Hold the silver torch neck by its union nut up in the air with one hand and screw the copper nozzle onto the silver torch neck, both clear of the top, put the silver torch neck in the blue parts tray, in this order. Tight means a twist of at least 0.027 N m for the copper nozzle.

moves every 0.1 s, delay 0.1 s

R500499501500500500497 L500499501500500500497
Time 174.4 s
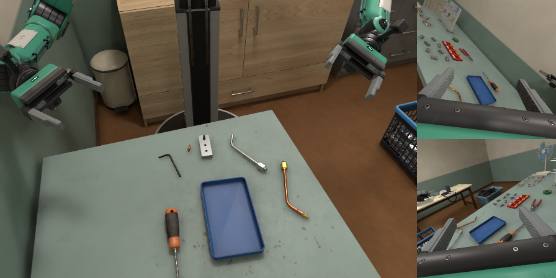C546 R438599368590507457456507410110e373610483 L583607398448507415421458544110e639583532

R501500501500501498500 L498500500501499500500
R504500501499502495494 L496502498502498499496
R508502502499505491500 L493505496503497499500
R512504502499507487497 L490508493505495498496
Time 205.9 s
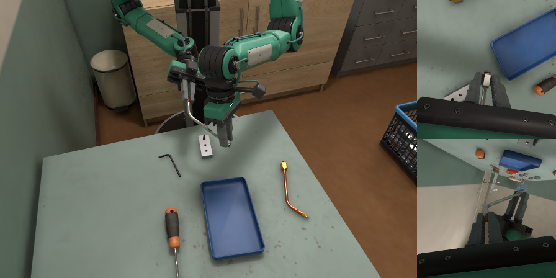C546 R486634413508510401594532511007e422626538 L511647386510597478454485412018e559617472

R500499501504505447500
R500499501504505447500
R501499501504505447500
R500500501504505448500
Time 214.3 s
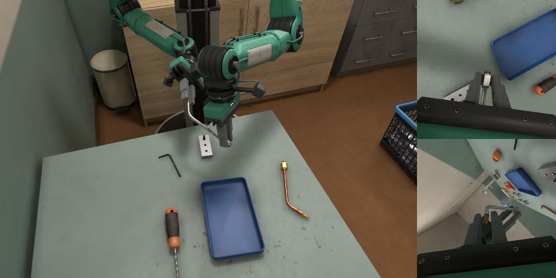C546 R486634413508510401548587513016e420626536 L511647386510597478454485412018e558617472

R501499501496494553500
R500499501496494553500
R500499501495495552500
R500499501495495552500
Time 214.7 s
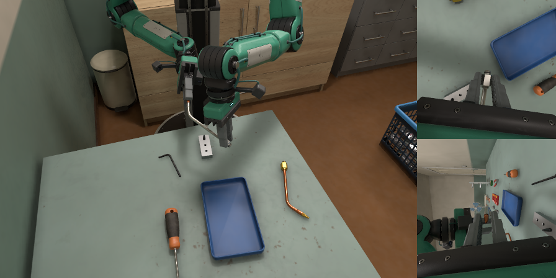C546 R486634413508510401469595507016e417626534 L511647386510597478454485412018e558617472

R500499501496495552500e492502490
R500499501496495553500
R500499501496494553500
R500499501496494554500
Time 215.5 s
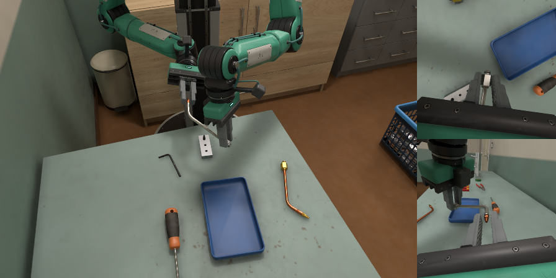C546 R486634413509510401406467488016e411627527 L511647386511597478454485412018e558617472

R500499501498498519500
hold
hold
hold
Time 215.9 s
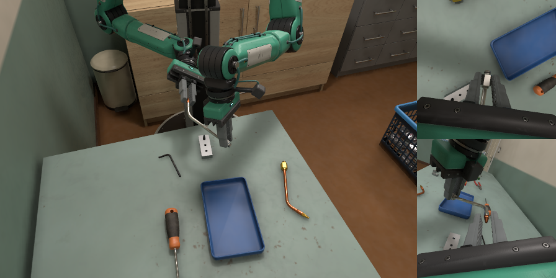C546 R486634413509510401417446487016e409627525 L511647386511597478454485412018e558617472

hold
R500500501501501494490
R500500501501502486500
R500500501502503470500
R500500501503504455500
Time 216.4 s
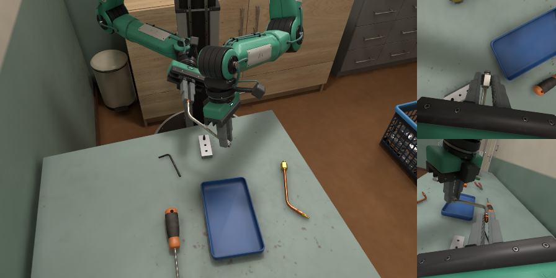C546 R486634413509510401409460488007e410627526 L511647386511597478454485412018e558617472

R500499501504505449500
R500499501504505447500
R500499501504505447500
R500500501504505447500
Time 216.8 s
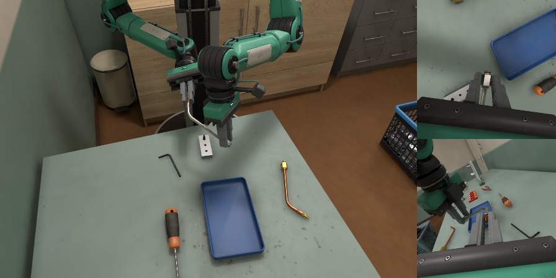C546 R486634412509510401407536495007e413627529 L511647386511597478454485412018e558617472

R500499501504506447500
R501499501505506448500
R501499501504505447500
R500500501504505446500
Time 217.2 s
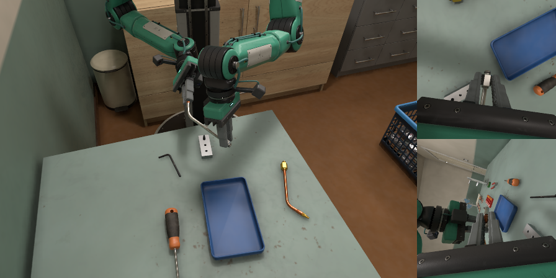C546 R486634412508510401471596507007e417627534 L512647386511597478454485412018e558617472

R500500501504505447500
R500499501504505447500
R500499501504505447500
R500499501504505447500
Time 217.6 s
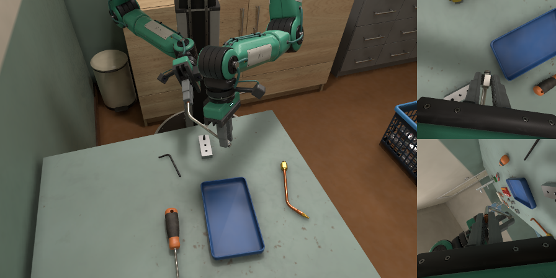C546 R486634412509510401541591513007e419626536 L511647386511597478454485412018e558617472

R500500501504506447500
R500500501505505447500
R501499501504505447500
R500499501504505448500
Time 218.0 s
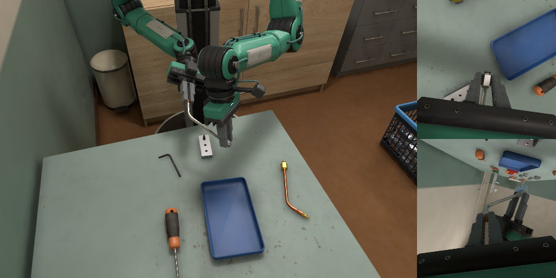C546 R486634412508510401597523510007e423626538 L511647386511597478455485412018e558617472

R500500501504505447500
R500500501504505446500
R500499501504505447500
R500499501504505448500
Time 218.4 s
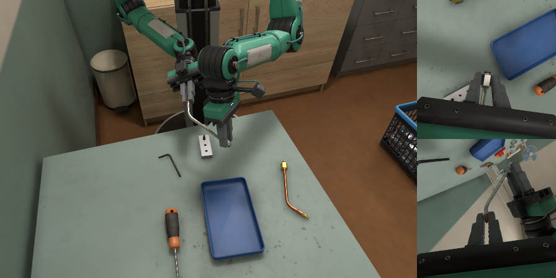C546 R486634412509510401588453503007e424625540 L511647386511597478454485412018e558617472

R500499501504505447500
R501500501504505449500
R501499501504505455500
R500499501503503467509
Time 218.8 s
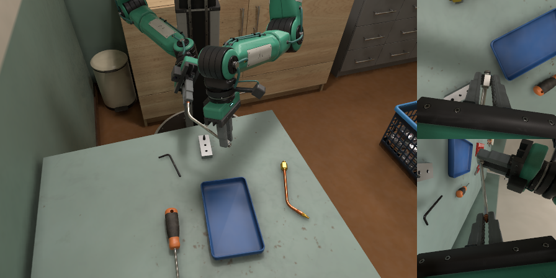C546 R486634412508510401530405493007e426625541 L512647386511597478454485412018e558617472

R500499501501501487500
R500500501499499508500
R500500501497497529500
R500499501496495545500
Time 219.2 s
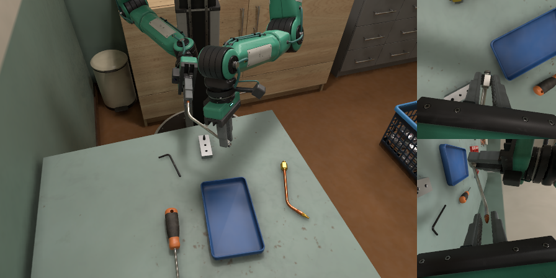C546 R486634412509510401522403492016e427625541 L511647386510597478454485412018e558617472

R500499501496495552500
R500499501496495553500
R500499501496495553500
R500499501496495553500
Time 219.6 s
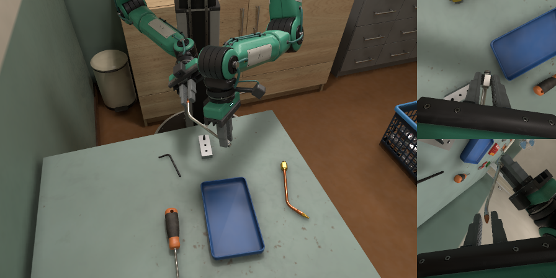C546 R486634412508510401585447502016e425625540 L511647386510597478454485412018e558617472

R500499501496494553500e493501493
R500499501496494553500
R500499501496495552500
R500500501496495552500
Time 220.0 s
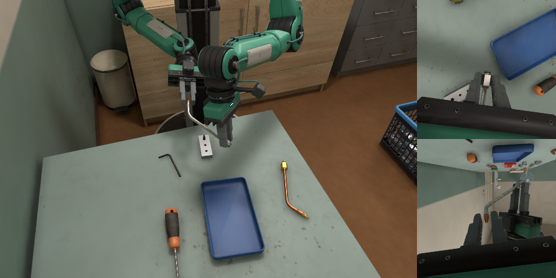C546 R486634412509510401596525511016e422626538 L511647386510597478454485412018e558617472

R500499501496495553500
R500499501496495553500
R500499501496494553500
R500499501496494553500
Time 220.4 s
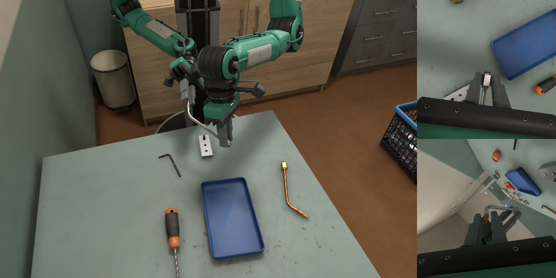C546 R486634412508511401548587513016e421626537 L511647386510597478454485412018e558617472

R500499501495495553500
R500499501495495552500e491502490
R500499501496495552500
R500499501496495553500
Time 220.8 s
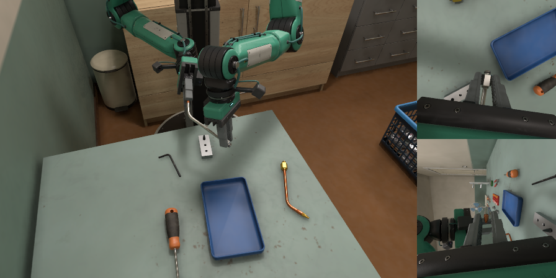C546 R486634412508510401469595507016e417627534 L511647386510597478454485412018e558617472

R500499501496494553500
R500499501496494553500
R500499501496495553500
R501499501496495553500
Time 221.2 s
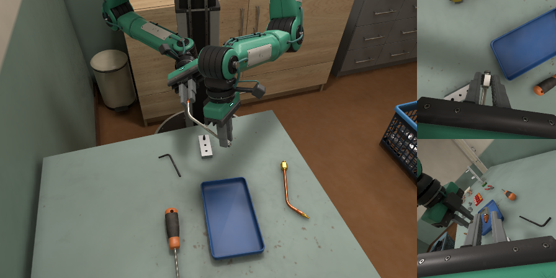C546 R486634412509510401410544497016e414627531 L511647386511597478454485412018e558617472

R500499500495495553500
R500499501496494551500e489501487
R500500501497495544500
R500499501497497534500
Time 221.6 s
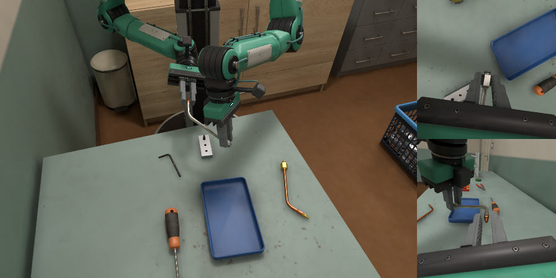C546 R486634412509510401406467488016e411627527 L511647386511597478454485412018e558617472

R500499501498498519500
hold
hold
R501499501501501494490
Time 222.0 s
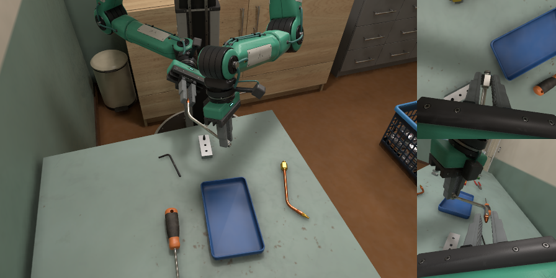C546 R486634412509510401417446487016e409627525 L511647386511597478454485412018e558617472

R501500502501502486500
R501500502502503471500
R501499502503504456500
R500499501504505450500
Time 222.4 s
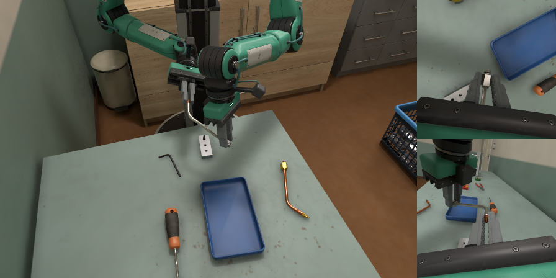C546 R486635412508510401404476489007e410627526 L511647386511597478454485412018e559617472

R500499501504505449497
R500499501504505449504
R501499501504505449500
R500499501504505450500
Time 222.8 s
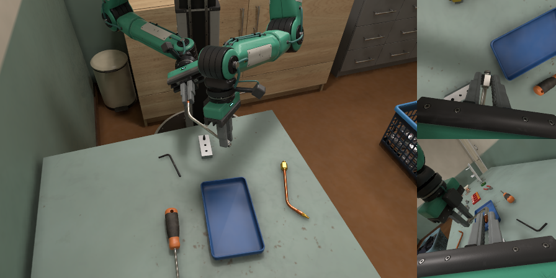C546 R486634412509510401414551498007e414627530 L511647386510597478454485412018e559617472

R500500501503505450500
R500500501504505449500
R501500501504505449500
R501499501504505449500
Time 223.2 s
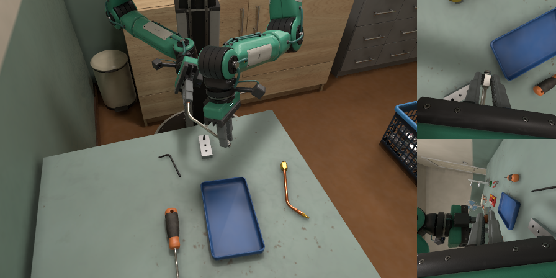C546 R486635412509510401474596507007e417627533 L511647386511597478454485412018e559617472

R501499501504505449500
R500499501504505449500
R500499501504505450500
R500499501504505449500
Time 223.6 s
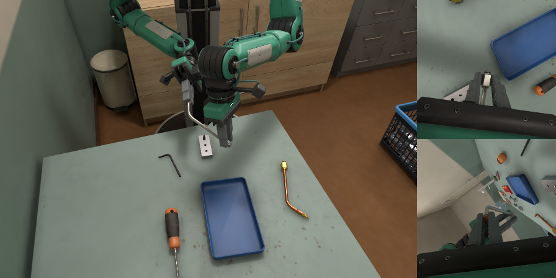C546 R486634412508510401550586513007e420626536 L511647386510597478454485412018e559617472

R501499501504505449500
R501500501504505449500
R500500501504505449500
R500500501504505449500
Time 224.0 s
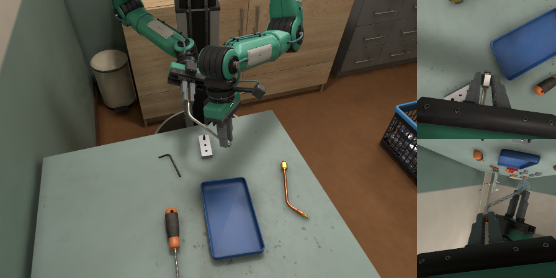C546 R486634412508510401596525510007e423626538 L511647386510597478454485412018e559617472

R500499501504505450500
R500499501503504458500
R500499501502503468500
R500499501501502482500
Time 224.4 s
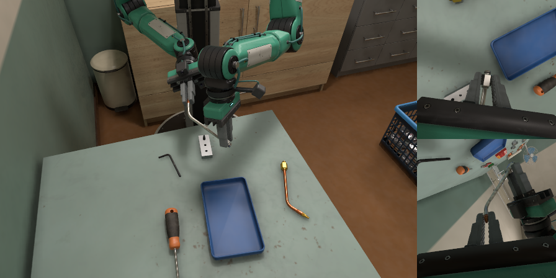C546 R486634412508511401591459503008e425625540 L512647386511597478454485412018e559617472

R501499501500500494500
hold
hold
R500499501501502483500
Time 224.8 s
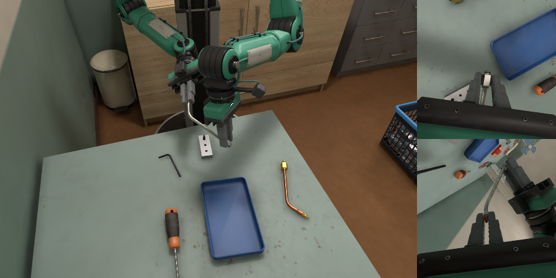C546 R486634412508510401586449502008e425625540 L512647386511597478454485412018e559617472

R500499501502503467500
R501500501502503467500
R501499501502502474500
R500499501501501486500
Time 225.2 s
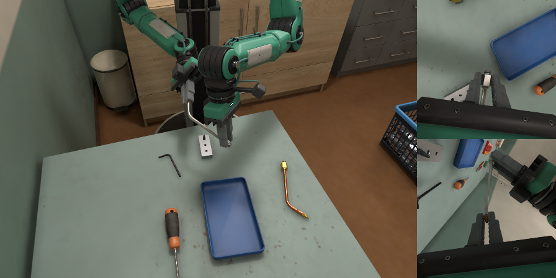C546 R486635412508510401559419497008e426625540 L511647386510597478454485412018e559617472

R500499501
hold
R500499501500500500500
hold
R500499501500500500510
R500499501500500500508
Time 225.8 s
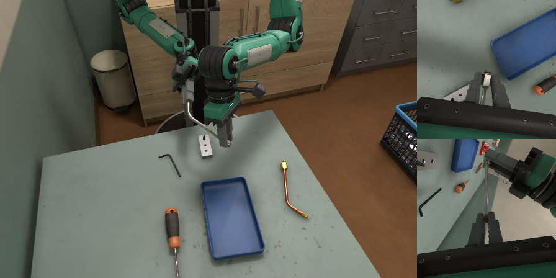C546 R486635412508510401552415495008e426625541 L511647386510597478454485412018e559617472

R500499501500500500517
R500499502
R500499504500500500506
R499498512
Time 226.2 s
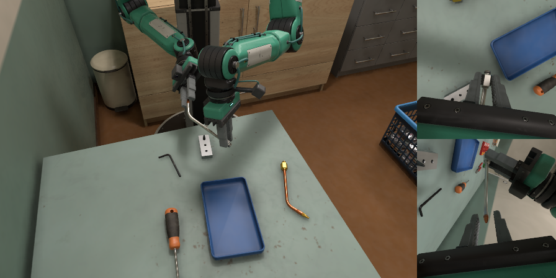C546 R486634412508511401552415495026e426625541 L511647386511597478454485412018e558617472

R496497522500500500509
R490496532503499500500
R484495536506498501508 L500498500
R478495529510497502500e479484526 L501498495499503499500
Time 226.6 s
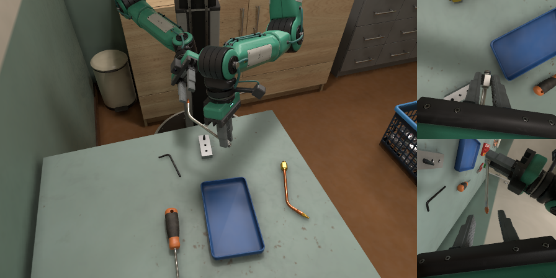C546 R484634421509513401552415494040e422622548 L511647386510597478454485412018e558617472

R475496518514497502500e472489512 L501498488498506498500
R477498508514497502500e468495496 L503499477498511496500
R482499502511497501500e469500487 L503498468497515495500
R490499500507498501500 L503497464496517495500
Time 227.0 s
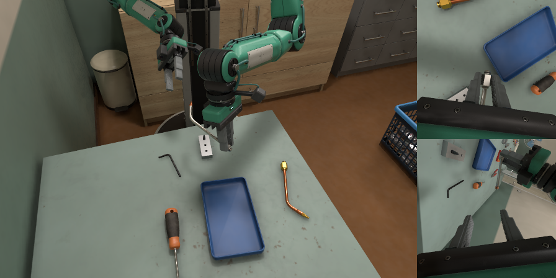C546 R474632430513531406555419481048e410617555 L512647380512596475446485417018e559614467

R496499501503499501503 L503496462495517495500
R500499502501500500500 L504495462495517494500
L503495463495518494500
L501496463495518494500
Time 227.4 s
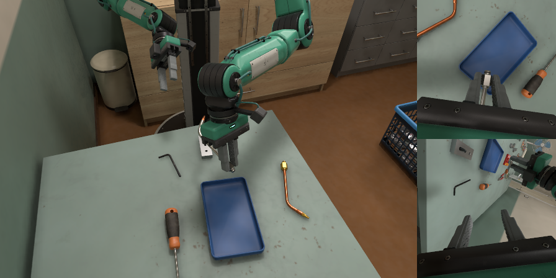C546 R471632429515538409557421477051e404617551 L513646363513593466425486435018e561606457

L500496463496518494500
L499495464496518495500
L498495465495518495500
L497496468495517494500
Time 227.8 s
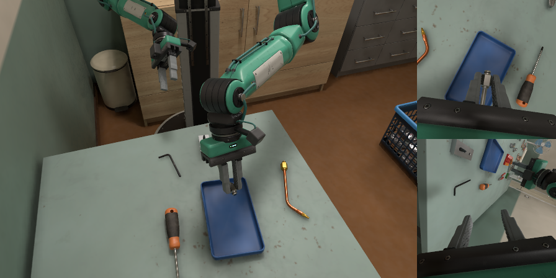C546 R472632429515538409556421476051e405617552 L513645347510590457409491459018e560597448

L497496470495517494500
L497495473496516495500
L498496477497513496500
L498497485498508498500
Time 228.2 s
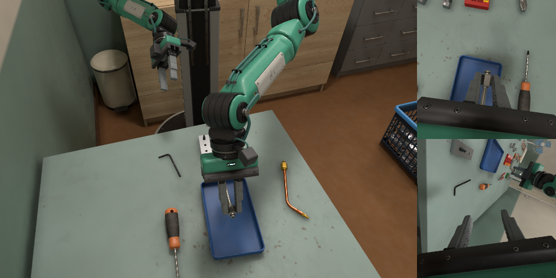C546 R472632430515538409556421476051e405617552 L512644333506586449401498483018e556588441

L498498492499504499500
hold
hold
hold
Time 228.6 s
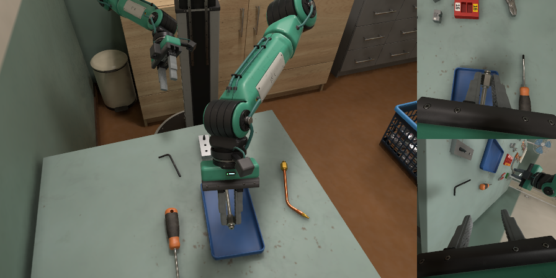C546 R472632429515538409556421476051e405617552 L512644328504585447400500492018e552585439

L501498501
L501499501
R500504501e500505498 L500503501e497505500
R500512501e500514498 L500511502e497513500
